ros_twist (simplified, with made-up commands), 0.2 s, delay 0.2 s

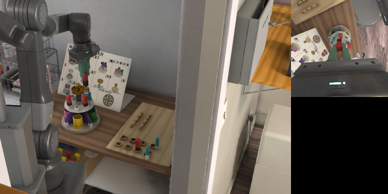R 452 -79 274, 0 0 -100, -82 57 0, 15. Base. Camera -1002 -455 1126, 84 7 -55, 9 -100 1

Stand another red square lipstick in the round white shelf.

twist: {linear: {x: 0.112, y: 0.133, z: -0.098}, angular: {x: -0.03, y: 0.03, z: -0.27}}
gripper: {position: 0.012}
cmd_vel: {linear: {x: 0.000, y: 0.000}, angular: {z: 0.00}}
